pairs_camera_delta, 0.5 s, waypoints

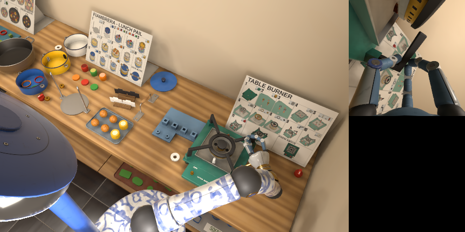R 345 102 1277, -20 -78 60, -4 -60 -80, 14, tips 0 -22 147, 6 8 144, -9 8 143. Base. Camera 2079, 1 -58 -81

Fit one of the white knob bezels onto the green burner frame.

position x=+0 y=+0 z=+0 grip=+22 thumb thumb_x=+0 thumb_y=-4 thumb_z=-1 index index_x=+15 index_y=+5 index_z=+2 middle middle_x=-13 middle_y=+5 middle_z=+3
